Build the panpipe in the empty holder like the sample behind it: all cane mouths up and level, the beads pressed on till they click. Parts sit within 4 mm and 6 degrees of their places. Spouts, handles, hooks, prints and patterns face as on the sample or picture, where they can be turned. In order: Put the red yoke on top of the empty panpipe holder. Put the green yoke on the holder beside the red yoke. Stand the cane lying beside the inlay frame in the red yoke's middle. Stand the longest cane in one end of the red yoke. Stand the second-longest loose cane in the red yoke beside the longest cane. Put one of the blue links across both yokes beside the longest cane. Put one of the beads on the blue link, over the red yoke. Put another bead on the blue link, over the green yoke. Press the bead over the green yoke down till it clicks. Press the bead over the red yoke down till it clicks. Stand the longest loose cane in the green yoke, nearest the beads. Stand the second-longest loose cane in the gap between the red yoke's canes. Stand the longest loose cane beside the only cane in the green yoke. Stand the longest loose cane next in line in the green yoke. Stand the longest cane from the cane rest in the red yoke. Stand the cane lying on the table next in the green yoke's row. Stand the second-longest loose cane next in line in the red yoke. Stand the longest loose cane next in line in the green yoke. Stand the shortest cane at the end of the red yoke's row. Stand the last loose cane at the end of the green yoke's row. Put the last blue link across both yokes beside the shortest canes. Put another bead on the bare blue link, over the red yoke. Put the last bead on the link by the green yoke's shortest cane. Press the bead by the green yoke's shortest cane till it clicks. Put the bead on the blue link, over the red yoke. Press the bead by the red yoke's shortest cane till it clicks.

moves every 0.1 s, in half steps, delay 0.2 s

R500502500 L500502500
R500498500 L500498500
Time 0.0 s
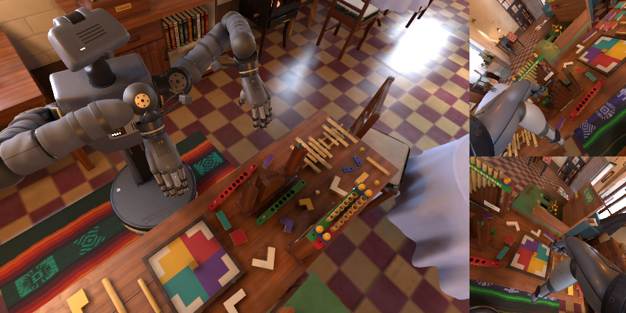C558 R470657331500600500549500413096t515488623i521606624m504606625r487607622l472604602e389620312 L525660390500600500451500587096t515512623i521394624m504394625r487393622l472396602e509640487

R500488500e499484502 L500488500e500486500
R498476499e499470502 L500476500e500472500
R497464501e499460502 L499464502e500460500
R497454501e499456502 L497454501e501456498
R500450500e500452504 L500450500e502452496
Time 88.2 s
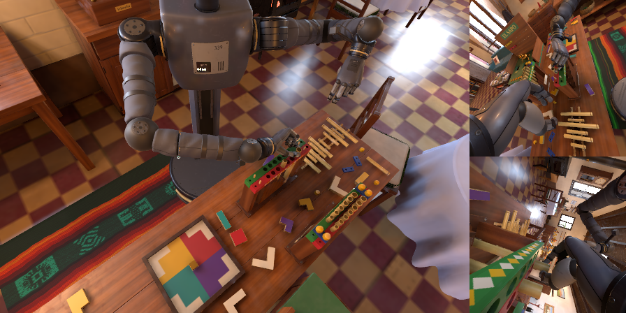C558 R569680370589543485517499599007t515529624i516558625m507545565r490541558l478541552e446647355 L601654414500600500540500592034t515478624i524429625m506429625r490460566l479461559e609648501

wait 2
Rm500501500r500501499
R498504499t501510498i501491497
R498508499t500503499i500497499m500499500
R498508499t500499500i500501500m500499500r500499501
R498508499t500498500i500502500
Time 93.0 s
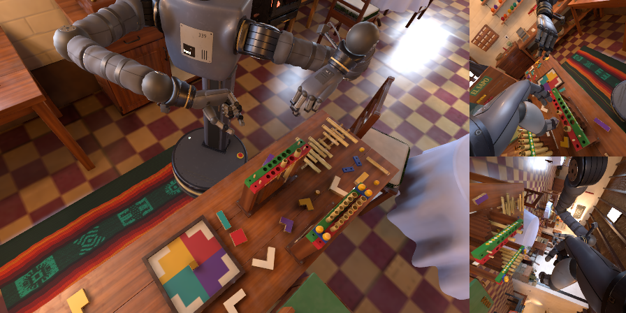C558 R507634357566544439568499573014t515527624i515567625m506543574r490540566l479539560e396616407 L558634376500600500583500555034t515478624i524429625m506429625r490460566l479461559e614640435

B484501423
B484501428
R487502499501500498500 L486500498500500500500 B485501434
B487501441
L487498500 B489501449
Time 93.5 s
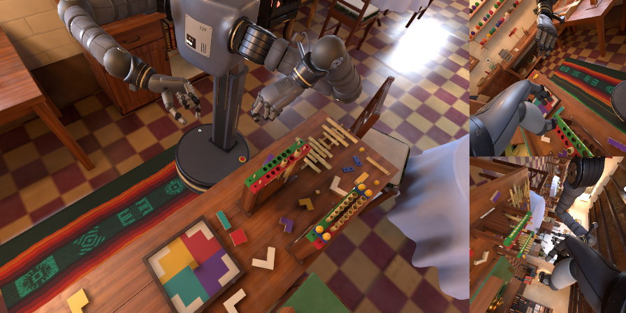C558 R477634364546544423586499551014t515527624i515567625m506543574r490540566l479539560e381618445 L531634368500600500596500530034t515478624i524429625m506429625r490460566l479461559e599639406

L497502492 B491501457
R514506480 B492501466
B494501476
B496501485
R496500500 L496500503
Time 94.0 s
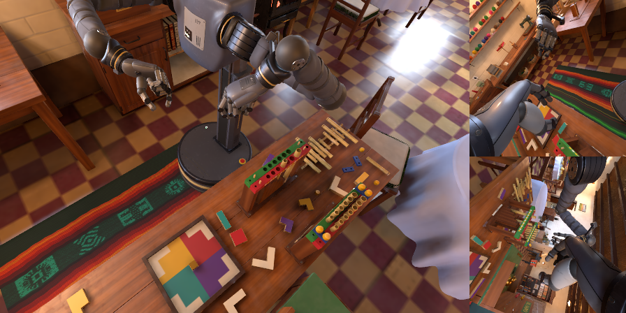C558 R458634373534544417593498536014t515527624i515567625m506543574r490540566l479539560e381618468 L512634367500600500599500513034t515478624i524429625m506429625r490460566l479461559e586639392

B495501499
B486501501
B474501502
B464500505
B456500508
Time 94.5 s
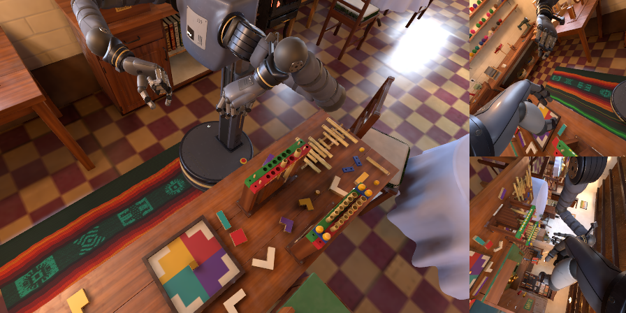C558 R458634375532544416594497534014t515527624i515567625m506543574r490540566l479539560e383618473 L512634369501600500599499511034t515478624i524429625m506429625r490460566l479461559e586639392

B448500508
R493502501 B441500506
B436500506
B433500507
B432500507
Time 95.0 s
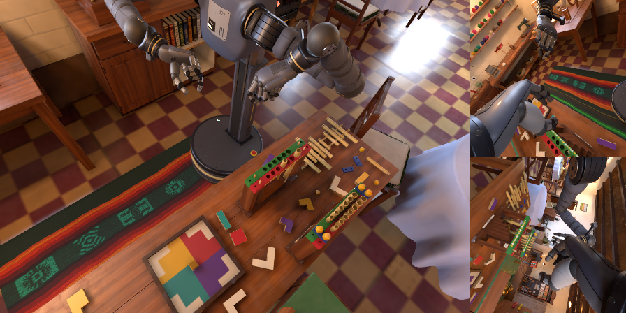C558 R481634393533544417593498536014t515527624i515567625m506543574r490540566l479539560e402618488 L535634387500600500599500513034t515478624i524429625m506429625r490460566l479461559e606639409

B432499508
B432499507
B435499505
B440500504
B447500504
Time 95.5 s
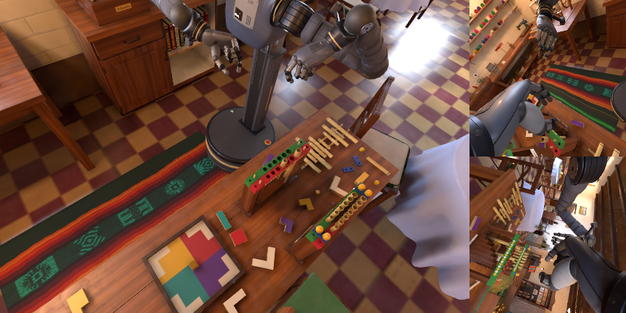C558 R511634417535544417593498538014t515527624i515567625m506543574r490540566l479539560e429618509 L565634412500600500599500515034t515478624i524429625m506429625r490460566l479461559e635639435

B455499504
B464499504
B473500501
B483500499
hold
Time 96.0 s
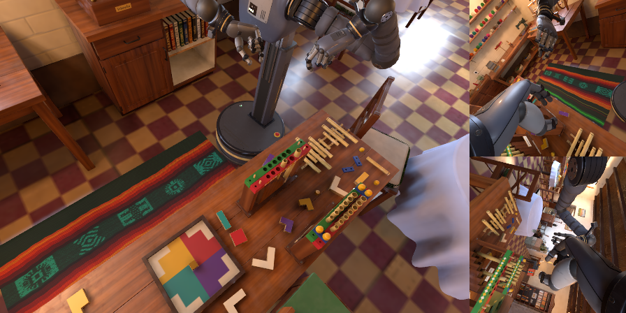C558 R529635432536544418592498539014t515527624i515567625m506543574r490540566l479539560e449616526 L584634429500600500599500516034t515478624i524429625m506429625r490460566l479461559e657641456

hold
hold
hold
hold
hold
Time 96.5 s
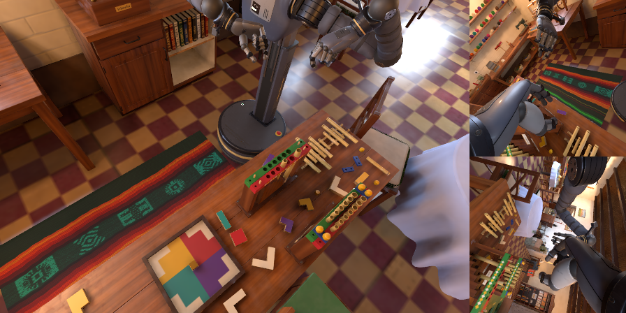C558 R531635433536544418592498539014t515527624i515567625m506543574r490540566l479539560e452616529 L586634430500600500599500516034t515478624i524429625m506429625r490460566l479461559e660641460

hold
hold
hold
hold
hold
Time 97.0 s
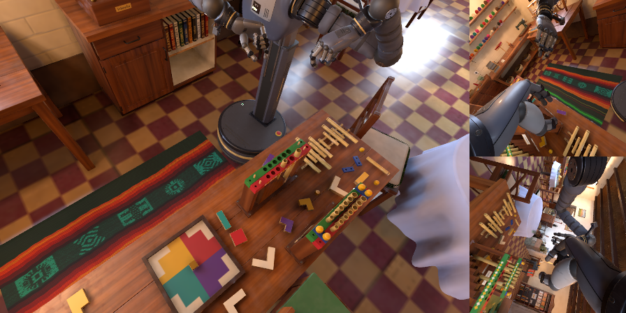C558 R532635434536544418592498539014t515527624i515567625m506543574r490540566l479539560e452616530 L586634431500600500599500516034t515478624i524429625m506429625r490460566l479461559e660641459

R501504503 L501504503
R500518500e500518500 L500518500e500518500
R498536499e500536500 L498536499e500536500
R498548499e500546500 L498548499e501546503
R500548500e500546500 L500548500e502544505
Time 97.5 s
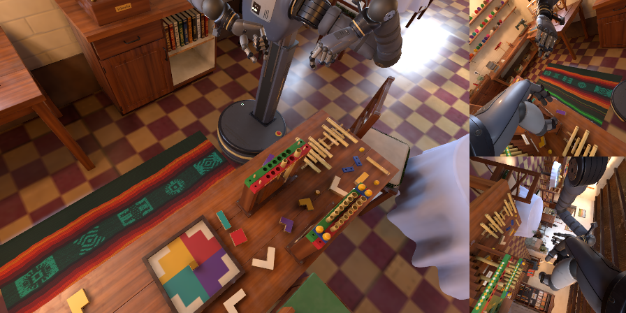C558 R532637435536544418592498539014t515527624i515567625m506543574r490540566l479539560e452617530 L586637431500600500599500516034t515478624i524429625m506429625r490460566l479461559e660642460

R500546500e500544500 L502544501e503542504
R500544500e500544500 L500544500e502544501
R500544500e500544500 L500544500e499546497
R500536500e500540500 L500536500e496544494
R500520500e500526500 L500520500e495528491
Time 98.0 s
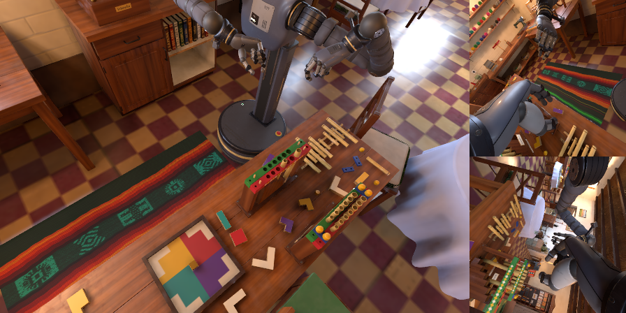C558 R532650434536544418592498539014t515527624i515567625m506543574r490540566l479539560e452629530 L586650431500600500599500516034t515478624i524429625m506429625r490460566l479461559e660654460

hold
hold
L499498502
hold
hold
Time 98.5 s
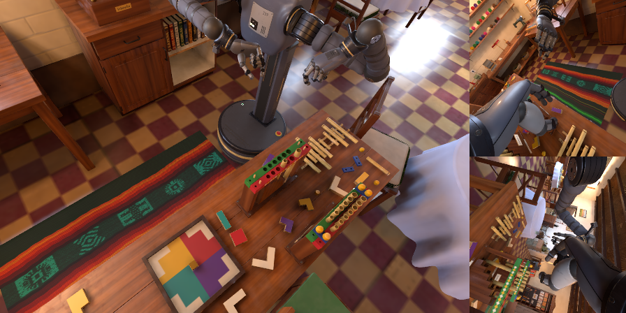C558 R532654434536544418592498539014t515527624i515567625m506543574r490540566l479539560e452635530 L586653431500600500599500516034t515478624i524429625m506429625r490460566l479461559e660660459

Lt500501501i500497501m500501499
Lt500509502i498488502m500512492
Lt500521501i495477501m499521477
Lt500528499i493472498m500524461
Lt501525497i494479496m501514462
Lm501504476
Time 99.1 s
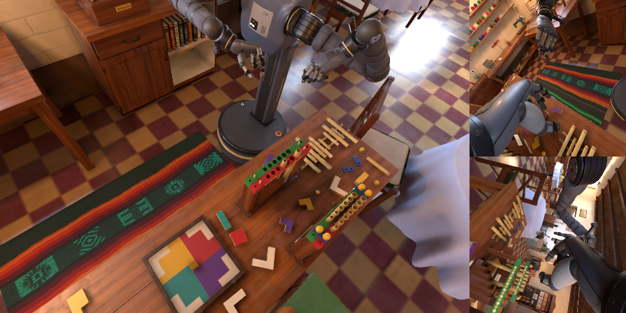C558 R532654434536544418592498539014t515527624i515567625m506543574r490540566l479539560e452635529 L586653431500600500599500516049t515493626i520410627m505447608r490460566l479461559e660660459

Lm500501490
Lm500500496
hold
Lm500500499
hold
L502502501t500496501i500503501
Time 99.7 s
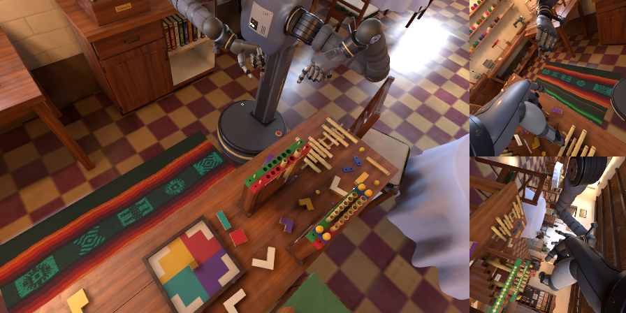C558 R532654434536544418592498539014t515527624i515567625m506543574r490540566l479539560e452635529 L586653431500600500599500516072t516513623i515395623m506456574r490460566l479461559e660660459

L511510501502498501500
L522520499504496502500i499509502
L545538499505492503500t499491500i499517501
L563554498507488503500t500486501i500515501
L576566498509486504500t499487500i500512500
L583572497511486505500t500488500i500512500e515552582
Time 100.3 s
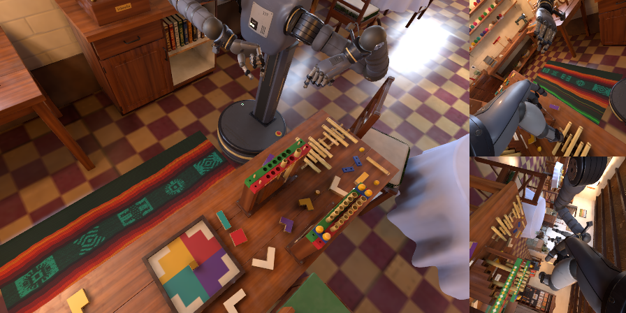C558 R532654434536544418592498539014t515527624i515567625m506543574r490540566l479539560e452635530 L593659431498600503598501520055t515503624i515410625m506456574r490460566l479461559e662664465

L585574498513486506500t500489500i500512500
L585576498513484506500t500489500i500511500e511524585
L585576498512484503500t500490500i500505500e511508580
L587574498510484502500t500491500i500504500e505512566
L585574498511486505500t500500499i500505499e497520549
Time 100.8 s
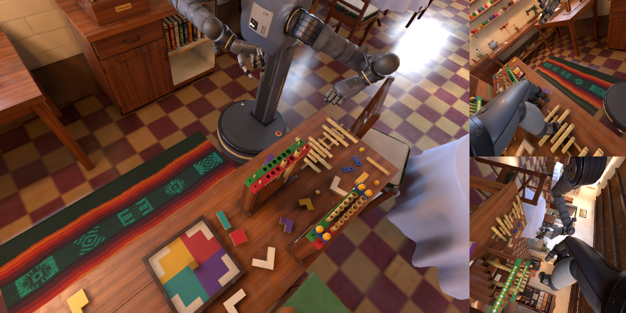C558 R532654434536544418592498539014t515527624i515567625m506543574r490540566l479539560e452635530 L615679430492599514594503534028t515484625i515427626m506456574r490460566l479461559e667675487

L586576496511486505500t501494499i501511498m500500498r500500498l500499499e497514540
R500500500 L586576496512484503500t500499500i500502500m500500501r500500501l500500501e505490537
L586574496512484503500t501492499i501505499m500500499r500500499l500500499e507484528
L585572498512484503500t499499501i499495501m500500501r500500501l501500501e501498512
L585574498511486505500e499502502
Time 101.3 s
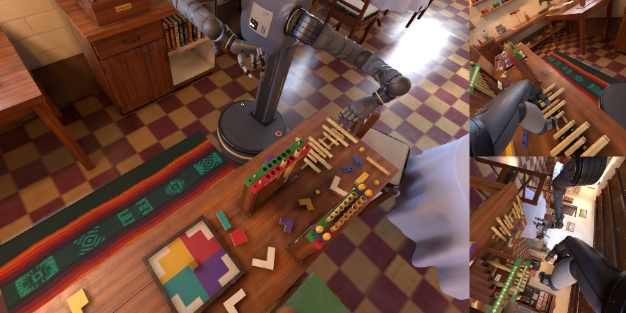C558 R532654434536544418592498539014t515527624i515567625m506543574r490540566l479539560e452635530 L638699429485596523588503547017t515477624i516434625m506457574r490460566l478461559e667677501

L585576498511486505500e505486494
L586576496510484502500t500501500e505486485
L579570497510486502500
L570560497508488502500
L550544497506490501500
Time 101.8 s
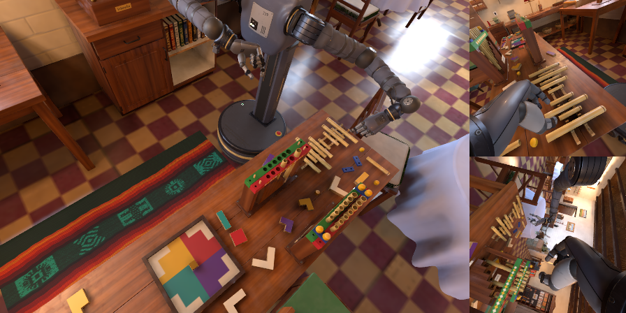C558 R532654434536544418592498539014t515527624i515567625m506543574r490540566l479539560e452635530 L660719428477593530581501559018t515476625i515430625m506457574r490460566l479461560e668675501

L531528499504494500500
L515512500502498501500
hold
hold
hold
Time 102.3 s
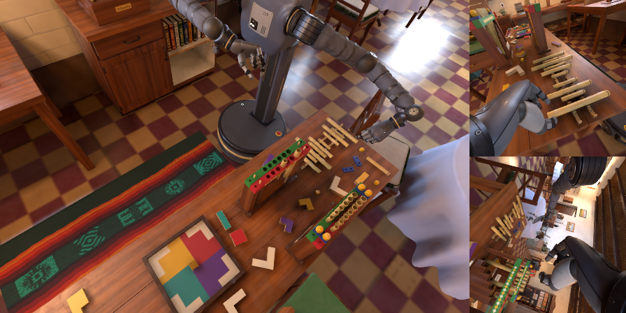C558 R532654434536544418592498539014t515527624i515567625m506543574r490540566l479539560e452635530 L670728428473591533577500564018t515477625i515430625m506457574r490460566l479461560e667676494

hold
hold
L500498500
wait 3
L499506497
L498514495
L496528494
L496540494t500495500i500505500
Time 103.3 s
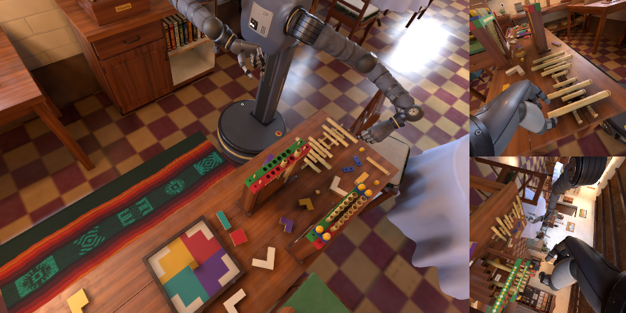C558 R532654434536544418592498539014t515527624i515567625m506543574r490540566l479539560e452635530 L670728428473591533577500564018t515477625i515430625m506457574r490460566l479461560e667676493

L496542494t500494500
L499538497t500494500i500506500
L500526500t500495500i500506500
L499514502t500495500i500506500
Lt500495500i501506500
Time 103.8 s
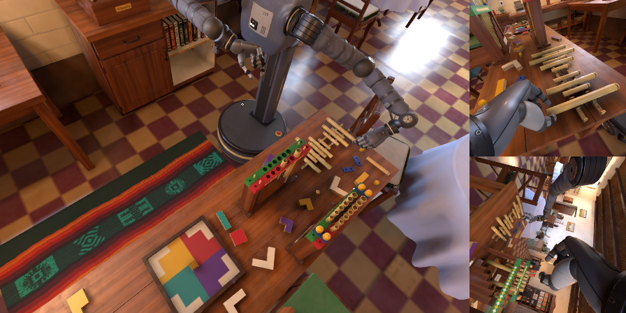C558 R532654434536544418592498539014t515527624i515567625m506543574r490540566l479539560e452635530 L669738427473591533577500564009t515471625i515436626m506457574r490460566l479461560e665680490

Lt500498499i500503499
Lt501493497i501508497m500500499r500500499l500500499
Lt501487496i502513496m500500497r500500497l500500497
Lt501485495i502513495
Lm500500497r500500497l501500497
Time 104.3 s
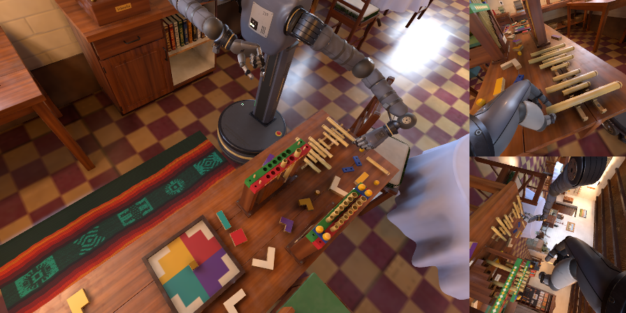C558 R532654434536544418592498539014t515527624i515567625m506543574r490540566l479539560e452635530 L669739427473591533577500564005t515468624i516440625m506456573r490460565l479461559e665681490

L500498500t501486496m500500497r500500497
L500492500i502513496m500500497r500500497l501499498
L500484500m500500497r500500497l500500498
L496468498498500499500
L489452495496502500500i502514495m500500497r500499497l500500498
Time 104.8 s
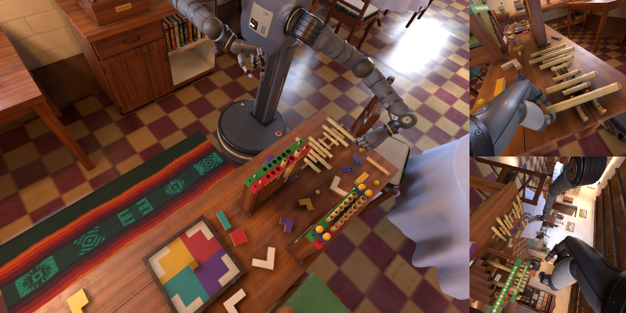C558 R532654434536544418592498539014t515527624i515567625m506543574r490540566l479539560e452635530 L669738427473591533577500564004t515467624i515440625m506456569r490460561l479460555e665680490

L475440488488508501500
L461432480482512501500t502487496m500500497l500499498
L445426470476516500500
L435422465471518500500m500499498r499499499l500499499
L432422462467520500500
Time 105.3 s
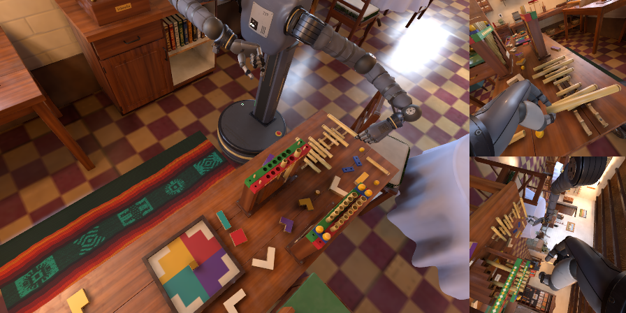C558 R532654434536544418592498539014t515527624i515567625m506543574r490540566l479539560e452635530 L663724423475594525581506559004t515468624i516440625m506456565r491459557l479460552e667678494

L430422461467522500500
L430422461467522500500m500500499r500498499l500499499
L430422461466522502500
L432424462468520503500
L431424463469520501500
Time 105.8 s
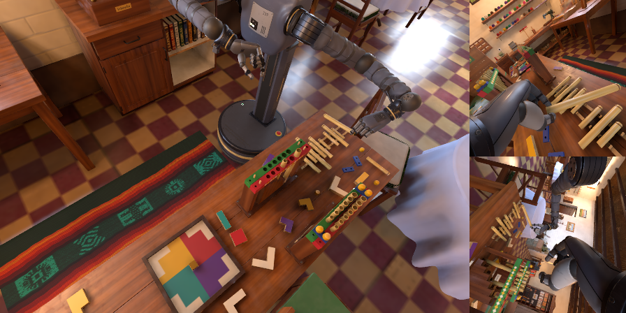C558 R532654434536544418592498539014t515527624i515567625m506543574r490540566l479539560e452635530 L644703412478598500590520538005t515468624i516440625m506455563r490457556l478458551e667677493

L432424462467520500500
L432424462467522500500
L432424462467522500500
L432424462469520501500
L432424462469520501500e487488443
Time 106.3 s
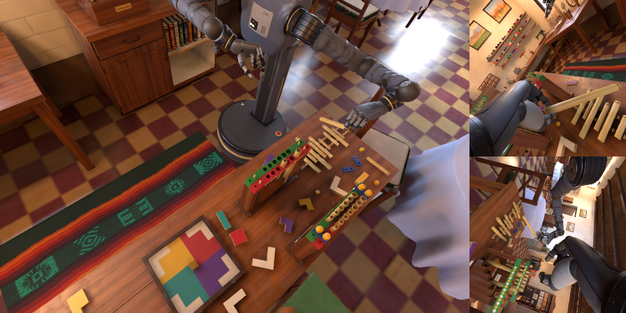C558 R532654434536544418592498539014t515527624i515567625m506543574r490540566l479539560e452635530 L626682401476594476595528512005t515468624i516440625m506455562r490457556l478458551e666676484

L432424462467520500500e484484440
L432426462467522500500e483478441
L432426462467522500500e481472441
L433426460467520500500
L433426460467520500500
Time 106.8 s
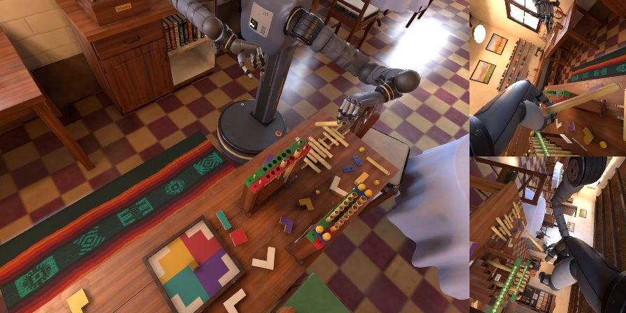C558 R532654434536544418592498539014t515527624i515567625m506543574r490540566l479539560e452635530 L607662390469583455595528485005t515468624i516440625m506455562r490457556l478458551e662671469

L433426460467522500500
L432426462467522500500
L434430461467520500500
L434434461467520500500
L433444460467520500500
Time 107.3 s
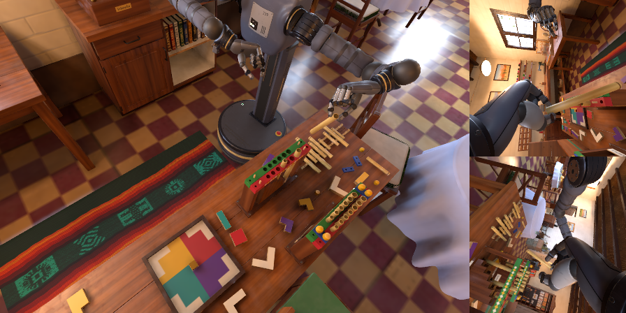C558 R532654434536544418592498539014t515527624i515567625m506543574r490540566l479539560e452635530 L589642379458567439589519459005t515468624i516440625m506455562r490457556l478458551e656660454

L433458460469520501500
L438480462471520502500
L447498467473518501500
L463508476479512501500
L476512485487506500500
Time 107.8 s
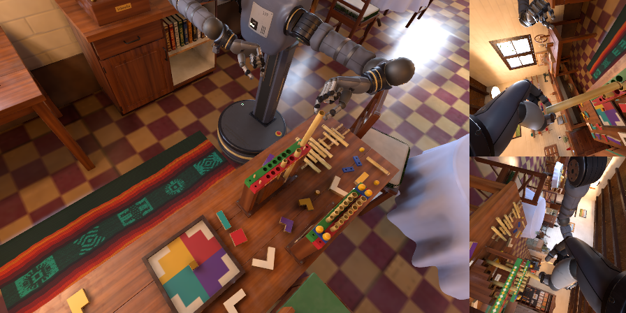C558 R532654434536544418592498539014t515527624i515567625m506543574r490540566l479539560e452635530 L571630368445548432580505440005t515468624i516440625m506455562r490457556l478458551e647648443

hold
L498502499497502501500
hold
L500500500500500500500
hold
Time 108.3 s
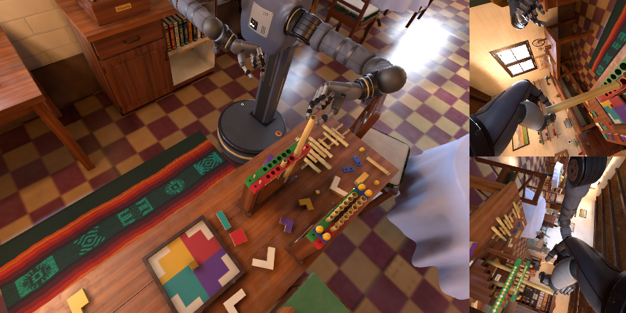C558 R532654434536544418592498539014t515527624i515567625m506543574r490540566l479539560e452635530 L566632365442542430577500436005t515468624i516440625m506455562r490457556l478458551e645646441

L500502504
L501508507499500502500
L503518508498500504500
L503528508500500504500
L502532505
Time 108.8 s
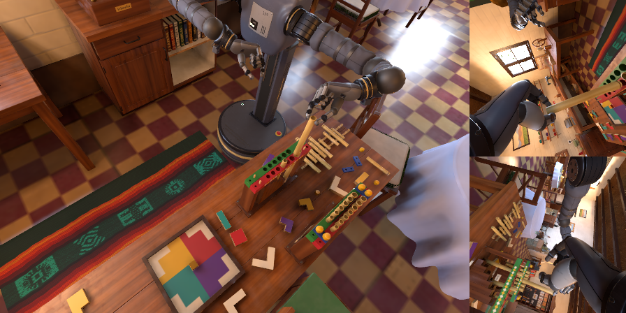C558 R532654434536544418592498539014t515527624i515567625m506543574r490540566l479539560e452635530 L566633366442541430577500436005t515468624i516440625m506455562r490457556l478458551e646647442

L500528504
L499520502
L499510502
hold
L500500500
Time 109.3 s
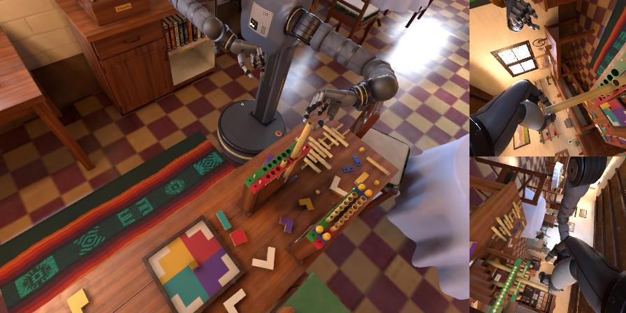C558 R532654434536544418592498539014t515527624i515567625m506543574r490540566l479539560e452635530 L567640367441541430577502436005t515468624i516440625m506455562r490457556l478458551e649650444

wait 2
L500502500
L500504500497500501500
L500508500
L499512502
L499514502
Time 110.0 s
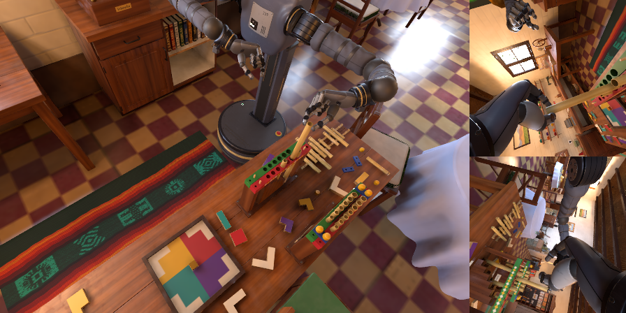C558 R532654434536544418592498539014t515527624i515567625m506543574r490540566l479539560e452635530 L567640367441540430577502436005t515468624i516440625m506455562r490457556l478458551e649650445

L500512500
L500506500
hold
hold
L499510502
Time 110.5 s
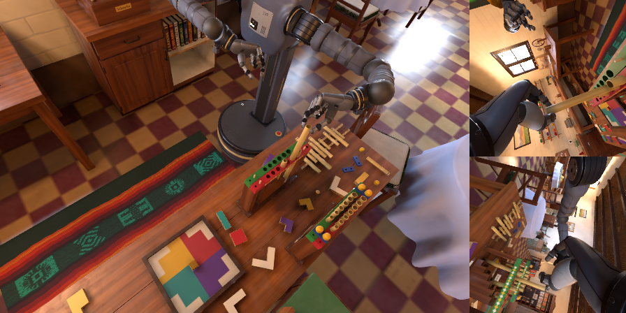C558 R532654434536544418592498539014t515527624i515567625m506543574r490540566l479539560e452635530 L567643367441540430577502436005t515468624i516440625m506455562r490457556l478458551e650651445

L500526500e502514505
L502548501
L500564500
L500580500
L499584502
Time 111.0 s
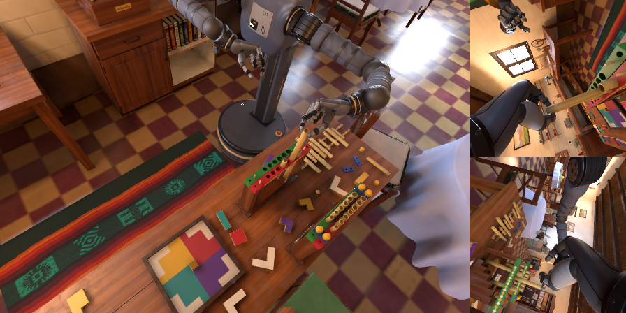C558 R532654434536544418592498539014t515527624i515567625m506543574r490540566l479539560e452635530 L567651367441540430577502436005t515468624i516440625m506455562r490457556l478458551e651653446

L501586503
L502582501
L500570500
L500558500501500498500
L500538500
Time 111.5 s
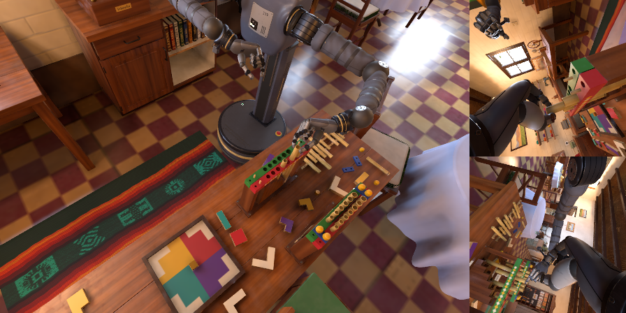C558 R532654434536544418592498539014t515527624i515567625m506543574r490540566l479539560e452635530 L567673367441540430577502436005t515468624i516440625m506455562r490457556l478458551e653657450

L499518502
L499506502
hold
hold
L500498500
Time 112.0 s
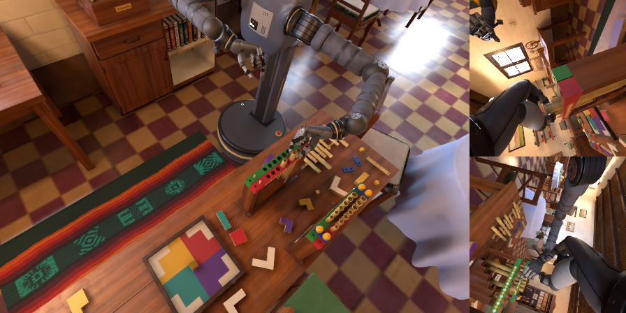C558 R532654434536544418592498539014t515527624i515567625m506543574r490540566l479539560e452635530 L567680367441540430577501436005t515468624i516440625m506455562r490457556l478458551e654657450

hold
L500500500
Lt501490497i502510497
L500504500t500496499i500503499
L500504500t500501500i500499500
L500504500t500502500i500498500
Lt500503500i500497500
